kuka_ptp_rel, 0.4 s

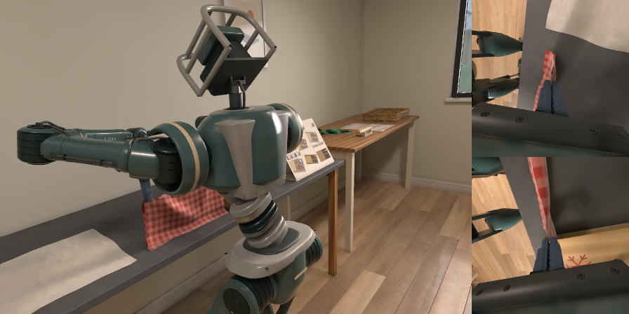R joints 85 46 -80 127 -85 98 -8, 328 -145 968, -8 0 -100, 100 1 -8, 2. L joints 107 46 -104 127 -78 82 -11, 330 149 970, -7 0 -100, 100 0 -7, 2. Torso joints 382. Base. Camera -569 630 1336, 68 -69 -25, -73 -68 -8

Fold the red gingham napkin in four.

R: PTP_REL {A1 2.39, A2 1.11, A3 2.14, A4 8.18, A5 0.87, A6 0.51, A7 7.03}
R: GRIP(0.0)
L: PTP_REL {A1 4.22, A2 1.70, A3 1.16, A4 8.48, A5 -0.74, A6 -0.54, A7 7.07}
L: GRIP(0.0)
SET_torso({t1 1.5})
